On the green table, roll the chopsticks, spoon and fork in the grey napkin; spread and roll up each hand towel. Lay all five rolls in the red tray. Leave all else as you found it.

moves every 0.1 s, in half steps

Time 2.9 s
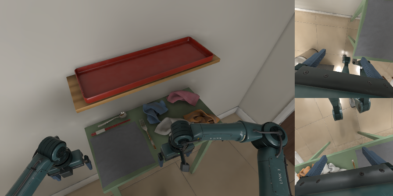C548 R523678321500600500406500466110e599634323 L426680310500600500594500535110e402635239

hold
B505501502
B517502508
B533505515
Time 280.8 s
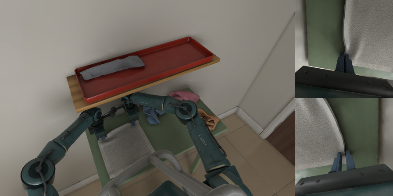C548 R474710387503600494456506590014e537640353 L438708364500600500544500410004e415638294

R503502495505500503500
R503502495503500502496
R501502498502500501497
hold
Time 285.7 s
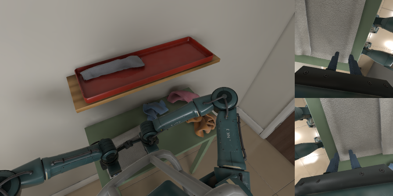C548 R497706341500600501456499590031e566621352 L460705321500600501544501410031e404622279

R506520487510500507500 L509520484509500504500
R502514497 L502512497
R500512500 L499510502
R500510500500500500495 L500510500500500500495
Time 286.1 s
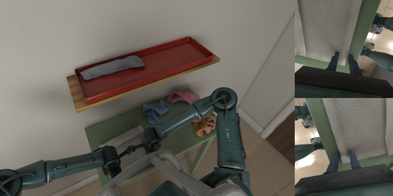C548 R498710339496600507456492589031e566622352 L462709319498600506544507411031e405622280

R499506502 L499506502
R498502503498500499494 L498502503500500500494
R497502505 L498502503
R498502503498500499493 L498502503497500501493
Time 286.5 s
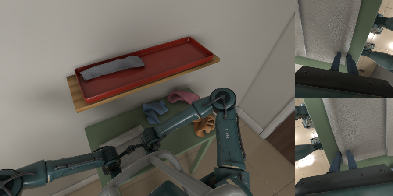C548 R498710340497600507456493589020e566622353 L461710319497600507544507411020e405622280

R499502504 L497502505
R499502504
L498502503
L499502502500500500500
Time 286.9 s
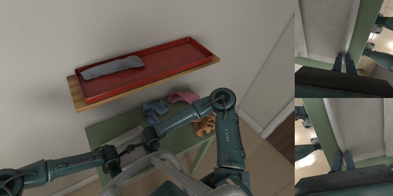C548 R497710340497600506456493589014e566623353 L461710320497600506544506411013e405623280

hold
hold
R499502504497500498496 L498502503497500498496
R498502506493500495500 L497502505495500497500
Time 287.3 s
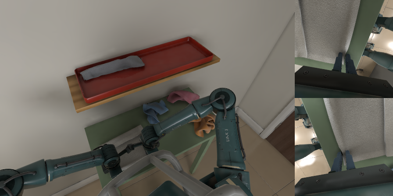C548 R497710341497600505456495590010e566623353 L461710320498600505544505410009e405623280

R499502504495500497496 L497502505497500498497
R501502503498500499497 L497502501497500501497
L497502501
R500502500500500500497 L498502499500500500497
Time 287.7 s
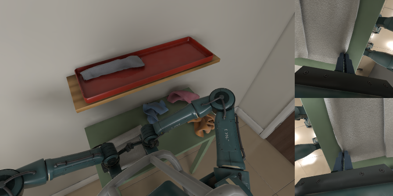C548 R497710341498600503456496590005e565623353 L461710321499600503544503410004e404624280

hold
hold
hold
R497488512504500501500 L493490510502500504500
R490472525508500503504 L487474523507500505504
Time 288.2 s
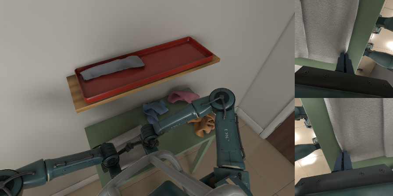C548 R497709342498600504456495590004e566623353 L460709321498600504544505410003e404623280

R483456539513500506500 L481456535513500506500e506468487
R477444547517500507500 L477446545516500509500e507464486
R475438554520500509500 L476442549519500511500
R474440552520500509500e503468485 L473444550519500511500
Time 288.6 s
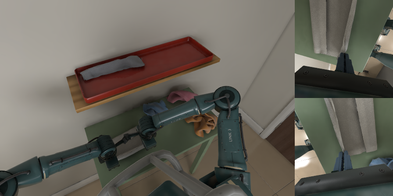C548 R492698351493599515456483588004e567618351 L456698330493599515543517411003e405617277

R476448549519500508500 L474450545518500510500
R478458546517500507500 L476458542516500509500
R481462545516500509500 L479462541516500509500
R481462545516500509500 L479464541516498509500
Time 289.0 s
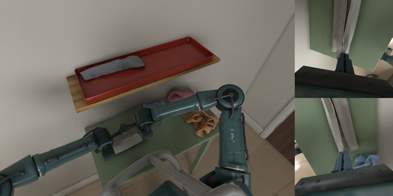C548 R487688361487595527458470585004e567614349 L451688340487595528542530414003e406613275

R479462544517500507500 L479464541516500509500
R480464540515502506500 L478466539514500507500e509484497
R487478525509500504500 L486480524508500506500
L494494508
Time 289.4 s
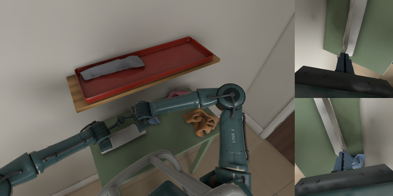C548 R483681369482592536459460582004e567612348 L448682347483592536541540418003e407611274

R501502503502500501500
R502502501
hold
hold
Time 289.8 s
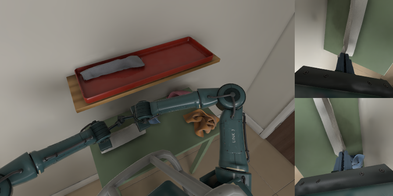C548 R483681369482591536460459582004e567612348 L447682347482591537540541418003e407611274

hold
hold
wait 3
R501504503 L497504501
R494516515 L491516513
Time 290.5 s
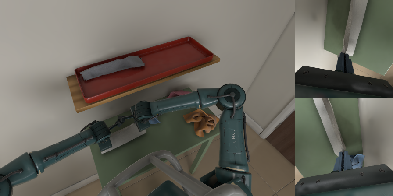C548 R483681369482591536460459582004e567612348 L447682348483591537540541418003e407611274

R487530530 L484530528
R486536531 L484536530
R490532525 L487534523
R493528522e482510505 L489530519
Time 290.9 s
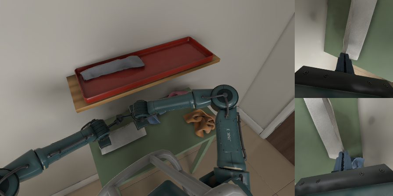C548 R480687375482591536459459582004e563616350 L445688353483591536540540418003e408615278

R492528519 L488526518
R495518514 L492518512
L498508503
hold
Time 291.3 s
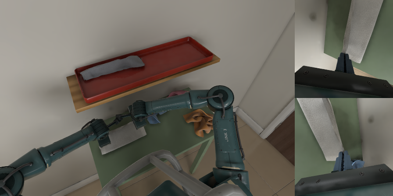C548 R479690378482591536459459582004e561617351 L443691356483591537540541418003e408617280

hold
hold
hold
R501504503 L498504499
R494504515503502499500 L494504505
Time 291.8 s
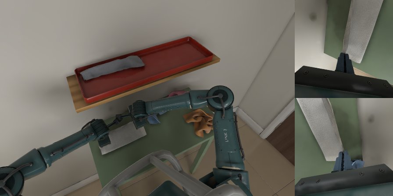C548 R479690378482591537460459582004e561618351 L443691356483591537540541418003e408618280

R485504529506502502500 L491504513502500501500
R480506537506500502500 L490506518
R482506536506500502500 L490506518501500503500
R489504524 L492504512
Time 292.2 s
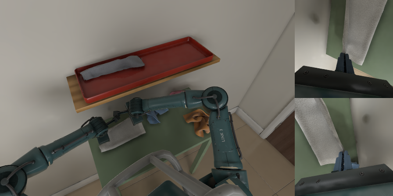C548 R474691385480589540460455580004e557620351 L441692360482591538540542418003e408619281

L496502502502500501500
R502502501502500501500
R502502501
hold
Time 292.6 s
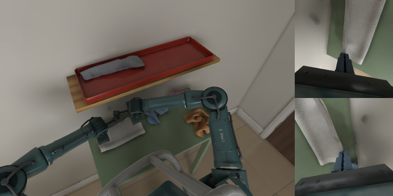C548 R474691386480589541460454580004e557620352 L441691361482590539540543419003e408619281

hold
hold
R502504501 L498506499497498501500
R501518506493502495500 L498518503492500497500
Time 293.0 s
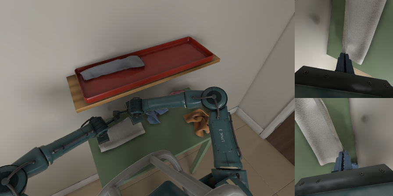C548 R474691386480589540460455580004e557620352 L441692361482591538540542419003e408619282

R498532511484502491500 L494530508485500494500e508518517
R495540514481500489500 L492536512483500493500
R495540514482500490500 L492536512483500493500
R499540509481500489500 L494538505481500492500
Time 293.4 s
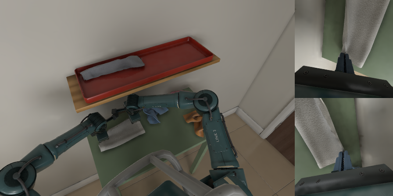C548 R473699388486595528458469585004e552626353 L440699363487596527542529414003e410624286

R501540506479500488500 L495538504480500491500
R502540504479500488500 L498538503480500491500
R501536503481502489500 L498536503482500490500
R501524503487502494500 L497524501487500494500
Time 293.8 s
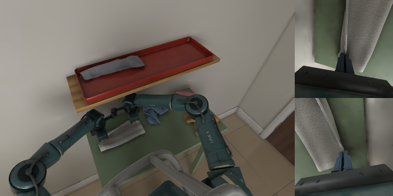C548 R472706389493599514457485589004e545633354 L439706365494599514544515411003e412632290

R502512501495500497500
hold
hold
L499502497
R502500501500500500518 L499500497500500500519
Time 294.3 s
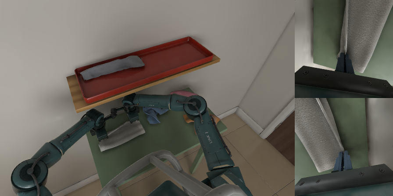C548 R472707389494599513456486589004e544634354 L439706365494599513544514411003e412633291

R502498501 L499498497
R501496498 L500496500
R501496498 L500496500
R501484496498500499508 L502484497499500502508
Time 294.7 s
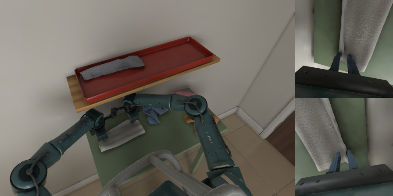C548 R473706389494599513456485589022e545634354 L439705364494599513544514411022e412633290

R505462489 L505462493e503474495
R512456472498500499530 L510458482497500498530e498470489
R523474453492500497500 L517474468493500495500
R528494442487500494500 L521492459489500495500
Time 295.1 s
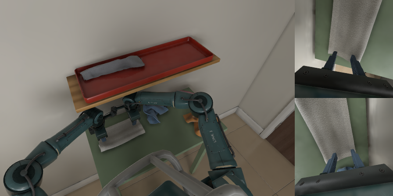C548 R475699385495599512456487589043e549629354 L440699361495599511544512411043e411628288

R530498438487500494500 L523496455487500494500
R524496451489500495500 L517496465489500495500
R511498476 L509498484
Re499492497 L502502497
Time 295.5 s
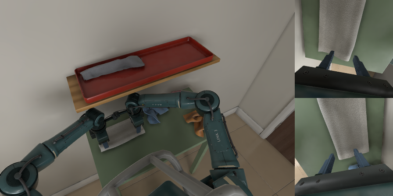C548 R480698374498600503456496590060e553627354 L444698354498600504544504410060e410627287

hold
hold
R500500500
R502512501498500499508 L501512498498500499500
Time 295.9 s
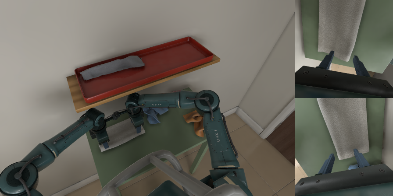C548 R480698374499600503456497590060e553626354 L444698353498600503544504410060e410627287

R502532504495500497500 L503532495495500497500
R502542504495500497500 L505542496495500497500
R502536501 L503536499497500498500e504514508
R502528501 L500528500
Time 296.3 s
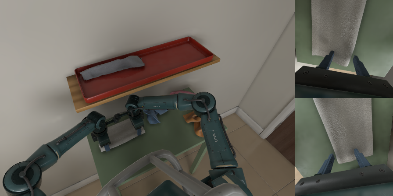C548 R481706375500600500456500590067e551630355 L445705353500600500544500410060e410631288

R500526500 L500524500
R500520500 L498520499
R500510500 L500510500
hold
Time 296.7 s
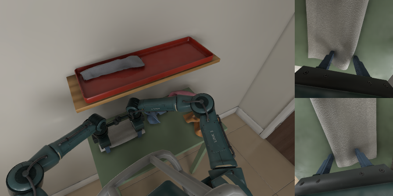C548 R481710375500600501456500590068e551632355 L445709353500600500544500410060e410633289

hold
R500500500500500500490 L500500500500500500492
hold
hold
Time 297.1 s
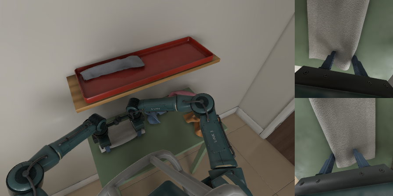C548 R481709375500600501456499590058e551632355 L445709353500600500544500410052e410633289

hold
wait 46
R500500500498500499490 L500500500500500500492
hold
R500500500
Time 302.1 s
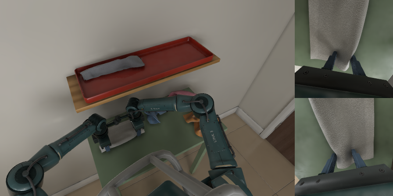C548 R481709375501600500456500590048e551633355 L445709353500600500544500410044e410633289

hold
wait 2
R500500500500500500490 L500500500500500500492
R500500500500500500490
hold
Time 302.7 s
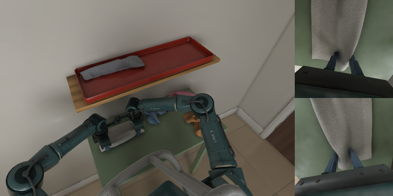C548 R481709375501600500456500590038e551632355 L445709353500600501544500410036e410633289

hold
R500500500500500500492 L500500500500500500493
hold
hold
hold
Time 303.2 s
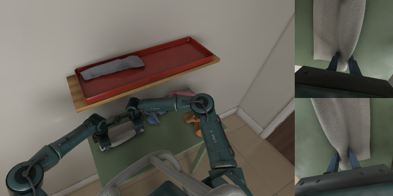C548 R481709374501600500456500590031e551632355 L445709353500600501544500410029e410633289

R500500500500500500490 L500500500500500500492
R500500500500500500490
hold
hold
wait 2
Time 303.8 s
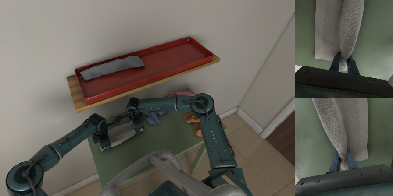C548 R481709374500600500456500590021e551632355 L445709353500600501544500410022e410633289

R500498500500500500497 L500498500499500502497
hold
R502498501500500500497 L500498500500500500497
hold
